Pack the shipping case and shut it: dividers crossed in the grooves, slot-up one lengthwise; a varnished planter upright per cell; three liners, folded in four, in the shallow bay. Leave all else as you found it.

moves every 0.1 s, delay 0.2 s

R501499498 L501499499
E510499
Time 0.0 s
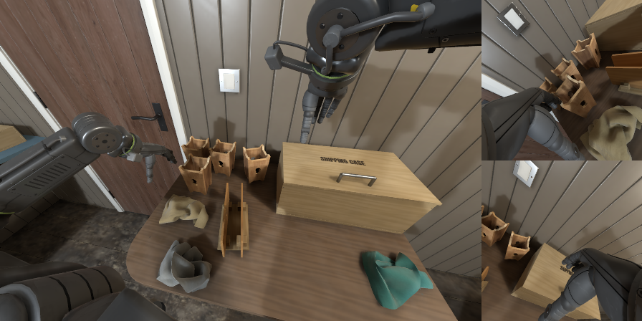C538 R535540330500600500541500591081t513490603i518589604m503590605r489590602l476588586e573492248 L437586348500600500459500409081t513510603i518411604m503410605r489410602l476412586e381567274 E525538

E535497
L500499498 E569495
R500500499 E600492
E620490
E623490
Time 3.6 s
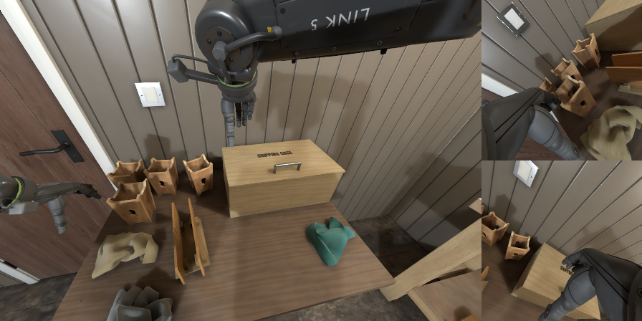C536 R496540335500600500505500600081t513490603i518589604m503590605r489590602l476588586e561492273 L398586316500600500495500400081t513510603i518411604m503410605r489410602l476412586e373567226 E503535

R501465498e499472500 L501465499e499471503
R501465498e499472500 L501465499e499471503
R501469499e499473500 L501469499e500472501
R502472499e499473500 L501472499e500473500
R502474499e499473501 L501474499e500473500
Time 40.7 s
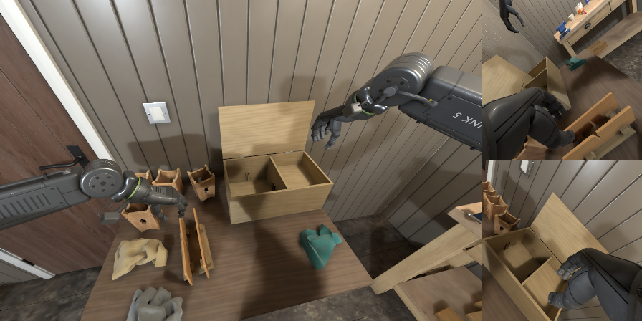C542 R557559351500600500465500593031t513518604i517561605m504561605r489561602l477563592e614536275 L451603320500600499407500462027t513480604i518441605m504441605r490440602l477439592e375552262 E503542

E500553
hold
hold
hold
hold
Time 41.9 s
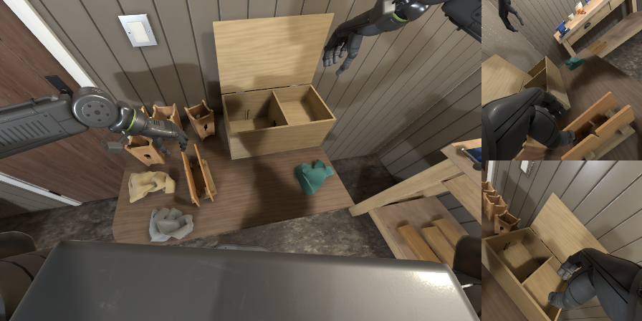C557 R558554354500600500465500594031t513518604i517561605m504561605r489561602l477563592e614531278 L451601323500600499407500463024t513478604i518442605m504441605r490441602l477439592e375547266 E503557

L499534503t500501500i500499500m500499500r500501500
L499537502t500501500i500500501m500500501
L499537502501501501500i500500501
L498532501i500501500m500501500
L499527500
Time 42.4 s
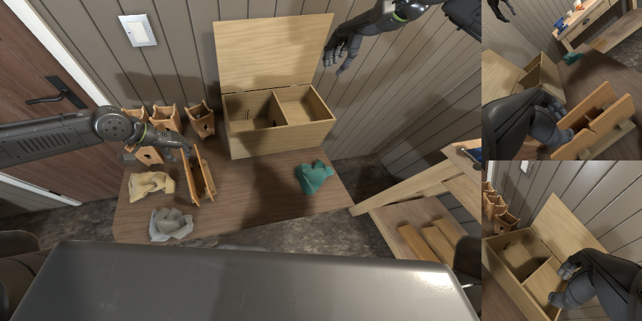C558 R558554354500600500465500594031t513518604i517561605m504561605r489561602l477563592e614531278 L450616325500600500407500463024t513479604i518442606m504442606r490442602l477439592e377549269 E503557

L499523500
L500521500
L500520500
L500519499
L500516499
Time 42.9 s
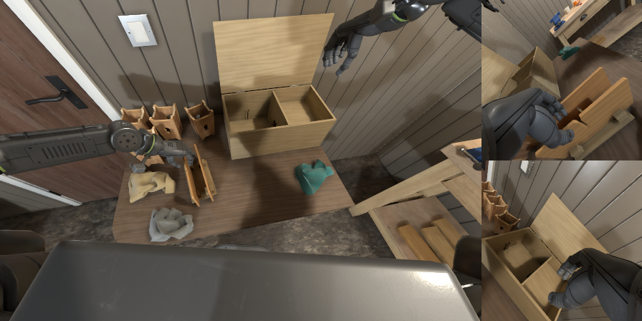C558 R558554354500600500465500594031t513518604i517561605m504561605r489561602l477563592e614531278 L450625325500600500407500464024t513479604i518443605m504442605r490442602l477439592e378551273 E503557

L500513498
L500508499
hold
hold
hold
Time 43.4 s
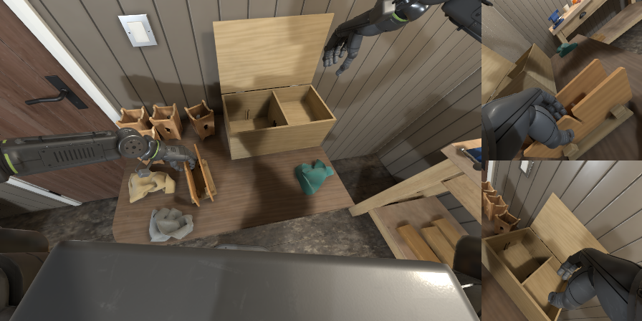C558 R558554354500600500465500594031t513518604i517561605m504561605r489561602l477563592e614531278 L450630325500600500407500464024t513479604i518443605m504442605r490442602l477439592e379553274 E503557

hold
Lt500496500i500505500m500505500r500505500l500505500
hold
Li500505500m500505500r500505500l500505500
Lt500497500i500506500m500505500r500505500l500505500
Lt500497500i500505500m500505500r500505500l500505500
Lt500497500i500506500m500505500r500505500l500505500
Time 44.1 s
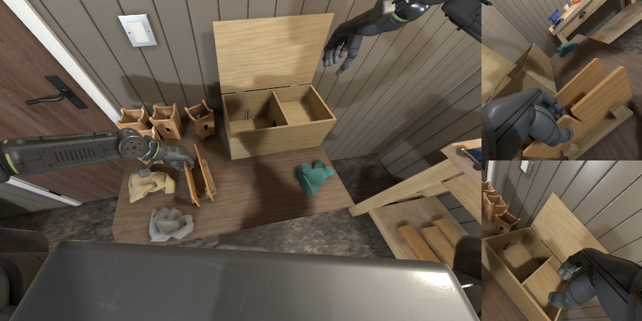C558 R558554354500600500465500594031t513518604i517561605m504561605r489561602l477563592e614531278 L450630325500600500407500464015t513475604i518448605m504447605r490447602l477445592e379553274 E503557

Lt500496500i500506500m500505500r500505500l500505500
Lt500496500i500506500m500505500r500505500l500505500
Lt500496500m500505500r500505500l500505500
Lt500497499i500504498m500501499r500507500l500507500
Lt501488496i499507497m500502498r500505500
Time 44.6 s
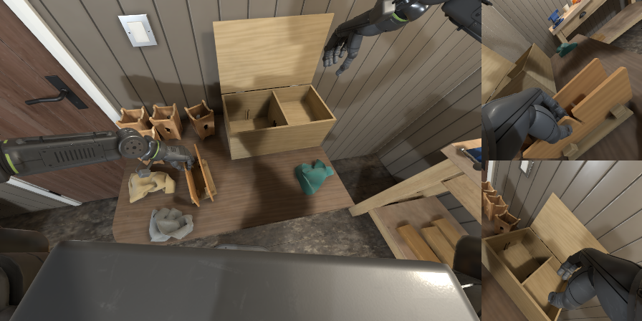C558 R558554354500600500465500594031t513518604i517561605m504561605r489561602l477563592e614531278 L450630325500600500407500464004t513471605i518455606m504455606r490455602l476453592e379553274 E503557

Lt502480492i499510495m500503497r500503498
Lt502478491m500504498r501504498
Li499510496l501502499
Lr501504498
hold
hold
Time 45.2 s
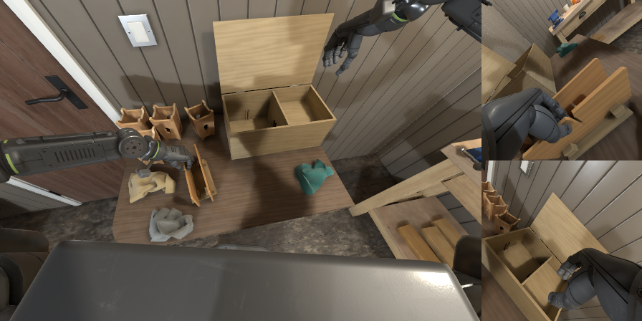C558 R558554354500600500465500594031t513518604i517561605m504561605r489561602l477563592e614531278 L450630325500600500407500464001t513471604i518457605m503456604r489457603l476458592e379553274 E503557

hold
L500495499
L500489499
L500483499
L501479499
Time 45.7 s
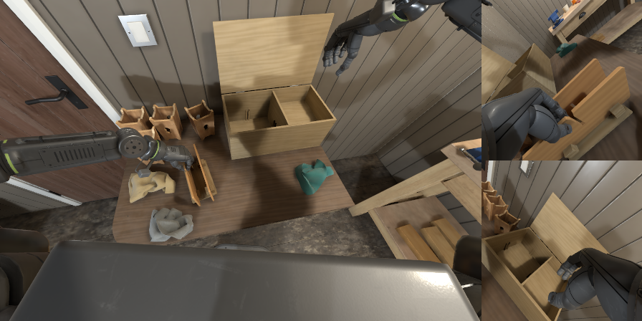C558 R558554354500600500465500594031t513518604i517561605m504561605r489561602l477563592e614531278 L450628325500600500407500464001t513470604i518457606m503457604r489458602l476459592e379552274 E503557

L501477499
L501476500e498492496
L501476500500499500500i498512495r500502499e498492496
L501475501500498500500l499500500e499492496
L503471502500496500500i499514494l501500500e499491496
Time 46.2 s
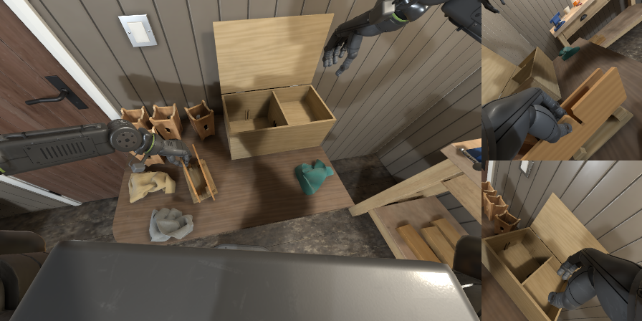C558 R558554354500600500465500594031t513518604i517561605m504561605r489561602l477563592e615531278 L450621325500600501407500463001t514469604i517456606m503457604r490458602l477460591e377551271 E503557

L505466504500494500500
L506459506500492500500
L507454507500491500500t501482493i503515494r501501500
L508451508500490499500
L510450509500490499500
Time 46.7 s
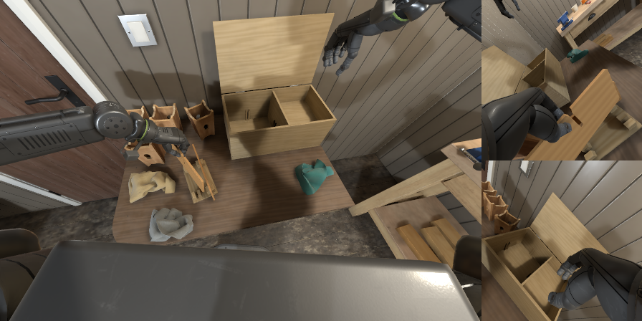C558 R558554354500600500465500594031t513518604i517561605m504561605r489561602l477563592e614531278 L452604328500600501411500454000t513469604i516455606m503456604r490459602l478459591e377546270 E503557

L513451512500489499500
L517455516500488500500t500482492r500503498
L519463518500486500500
L521472519500484500500e516478524
L522481520500482500500e518478525
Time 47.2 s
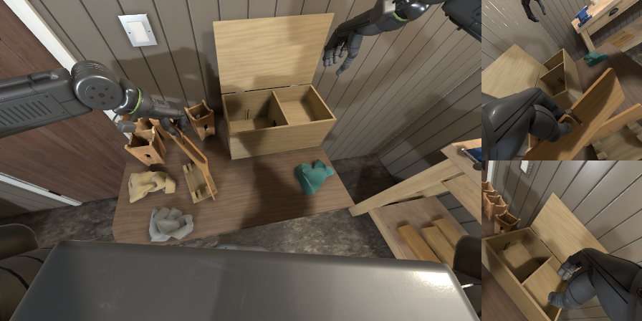C558 R558554354500600500465500594031t513518604i517561605m504561605r489561602l477563592e614531278 L458586334500600500420500439001t514469604i517455606m503456604r490459602l478459591e380540274 E503557

L524486522500481500500e522478528
L526491524500481500500
L528493525501481500500
L529495526501481499500
L529496526501481499500
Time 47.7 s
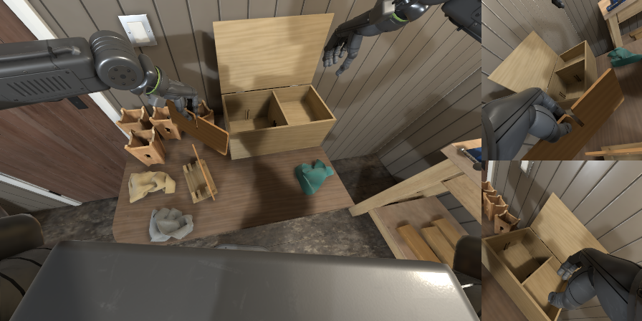C558 R558554354500600500465500594031t513518604i517561605m504561605r489561602l477563592e614531278 L468581344500600499439499421001t514469604i517455606m503456604r490459602l478459591e389531286 E503557

L529496526501481499500
L529496526501481500500
L529497526500481500500t499482493i499514494r500502499e541487528
L529497527500481500500
L529497527501481500500
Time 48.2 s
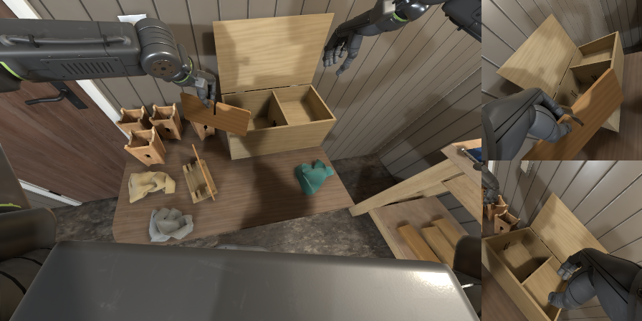C558 R558554354500600500465500594031t513518604i517561605m504561605r489561602l477563592e614531278 L480580356500600499463499407001t513469604i516455606m503456604r489459602l478459591e403526298 E503557

L529498527501481500500
L530500528501482500500i502515494
L530502529501482500500
L532505531501481500500
L533507532501481500500t500482492i503516493e558506518
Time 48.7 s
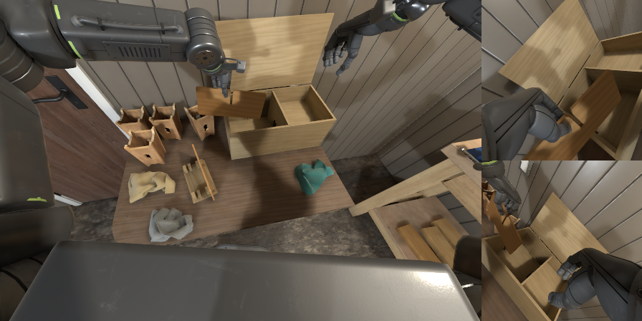C558 R558554354500600500465500594031t513518604i517561605m504561605r489561602l477563592e614531278 L491580367500600500486500401001t512469604i514455606m503456604r489459601l478459591e421523308 E503557

L533509531500482500500
L530509529501484500500
L525508524501487500500
L520507520501489500500
L514505514501492499500
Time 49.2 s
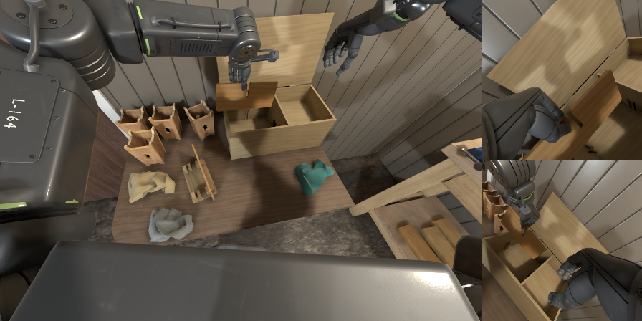C558 R558554353500600500465500594031t513518604i517561605m504561605r489561602l477563592e614531277 L504583379500600500511500401000t512469604i514456606m503457604r489459601l478459591e444527314 E503557

L509504509501494499500
L504502505
hold
hold
L499499498500500500500t499482492i502516493r500501500
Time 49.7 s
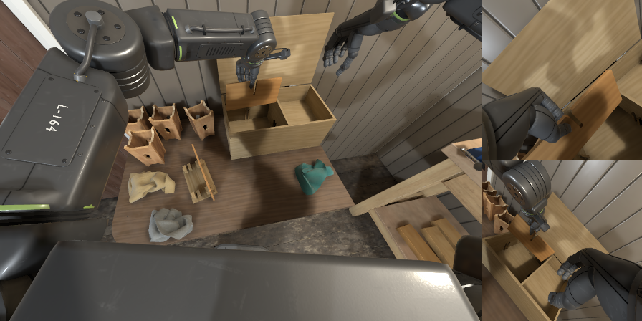C558 R557554353500600500465500594031t513518604i517561605m504561605r489561602l477563592e614531277 L509585384500600500519500402000t512469604i514456606m503457604r489459601l478459591e452530315 E503557

L499499498
Li501515494
Li499511495m500502499r501503499
L499500499501501499500i498508496
L499501498502503499500t499480492i497507497
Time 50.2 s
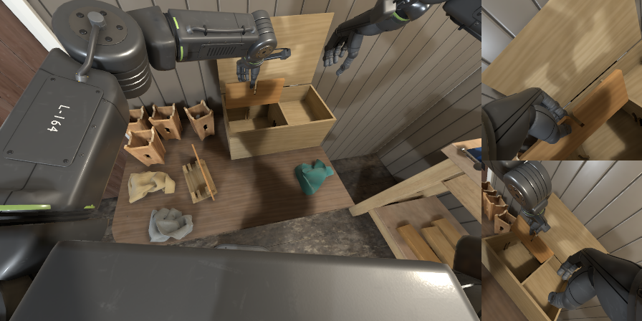C558 R558554353500600500465500594031t513518604i517561605m504561605r489561602l477563592e614531277 L509585384500600500519500402001t512471604i520457606m503457604r489458602l478459592e452530315 E503557

L499502498502504498500i498510496
L499503498503506498500i499512495
L499504498504507497500t499483493i499514494r501504498
L499505497505509496500
L499505497505509496500i498512495
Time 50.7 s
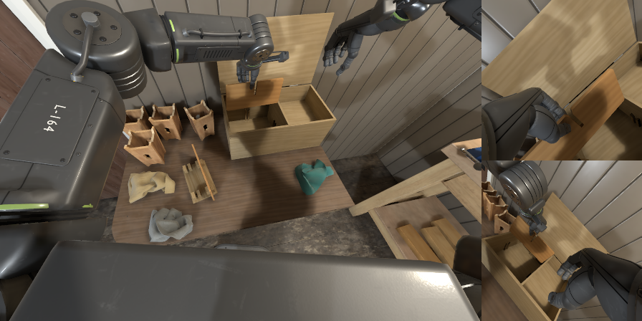C558 R558554353500600500465500594031t513518604i517561605m504561605r489561602l477563592e614531277 L509586384503600503513503401001t512469604i519455606m503456605r489459602l478459591e449531315 E503557

L499505497504509496500
L499504497503508496500t500482493i499513495e490502501
L499503497503506497500
L499501498502504498500
Li500514494
